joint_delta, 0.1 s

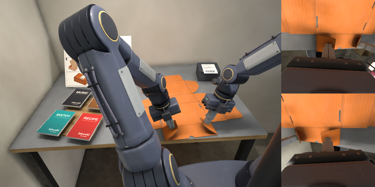R joints -21 23 -7 125 1 33 14, 346 -77 48, 0 31 -95, 0 -95 -31, 0. L joints -7 23 9 126 -10 32 24, 345 78 48, 0 -31 -95, 0 -95 31, 0. Torso joints 440. Base. Camera -176 226 596, 82 -5 -58, -10 -99 -6

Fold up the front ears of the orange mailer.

R537530525508534457456500 L518532506509514453477505 B500500500
